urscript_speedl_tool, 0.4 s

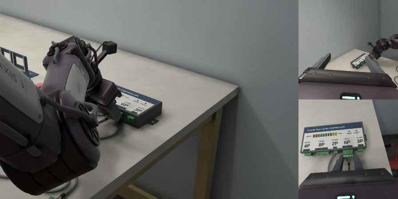R -74 443 797, 33 83 45, 80 0 -60, 30. L -398 191 838, 93 7 37, 32 36 -88, 110. Camera 480, 2 45 89, 100 -4 0

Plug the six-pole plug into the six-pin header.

speedl(in_tool([0.006, 0.000, 0.008, 0.00, 0.00, 0.00]), a=5) # right
rq_move(254) # right
speedl(in_tool([0.000, 0.000, 0.001, 0.00, 0.00, 0.00]), a=5) # left
rq_move(0) # left
